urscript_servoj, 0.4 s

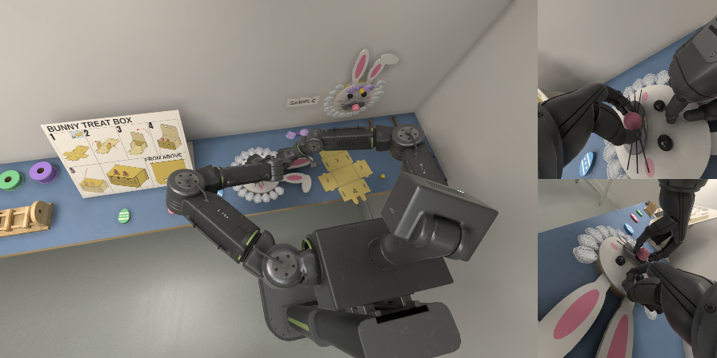R joints 81 16 -109 84 103 -32 -30, 480 79 23, 0 4 -100, 6 100 4, 0, tips 28 66 79, 24 92 102, 5 34 54, -9 31 49, -19 31 46. L joints 90 46 -116 123 39 -80 114, 474 186 58, 0 0 -100, -91 -41 0, 33, tips 13 -16 104, 20 -62 105, 6 -62 105, -8 -34 55, -18 -33 50. Torso joints 762. Base. Camera 20 296 1019, 39 -14 -91, -20 -98 7
servoj([1.4190, 0.2829, -1.8962, 1.4645, 1.8014, -0.5564, -0.5209]) # right
rq_move(255) # right
set_thumb([0.028, 0.066, 0.079]) # right
set_index([0.024, 0.092, 0.102]) # right
set_middle([0.005, 0.034, 0.054]) # right
set_ring([-0.009, 0.031, 0.049]) # right
set_little([-0.019, 0.031, 0.046]) # right
servoj([1.5781, 0.8082, -2.0316, 2.1412, 0.6809, -1.4049, 1.9857]) # left
rq_move(150) # left
set_thumb([0.013, -0.016, 0.104]) # left
set_index([0.020, -0.062, 0.105]) # left
set_middle([0.006, -0.062, 0.105]) # left
set_ring([-0.008, -0.034, 0.055]) # left
set_little([-0.018, -0.033, 0.050]) # left
set_torso([0.762])
set_base([0.000, 0.000, 0.0000])

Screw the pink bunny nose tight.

servoj([1.4204, 0.2643, -1.9163, 1.4466, 1.7874, -0.5666, -0.5068]) # right
set_index([0.023, 0.078, 0.106]) # right
set_little([-0.018, 0.031, 0.045]) # right
servoj([1.6085, 0.7916, -2.0764, 2.1359, 0.6870, -1.3827, 2.0106]) # left
rq_move(181) # left
set_thumb([0.013, -0.021, 0.104]) # left
set_index([0.020, -0.057, 0.105]) # left
set_middle([0.006, -0.057, 0.105]) # left
set_torso([0.763])
set_base([0.000, 0.000, 0.0001])
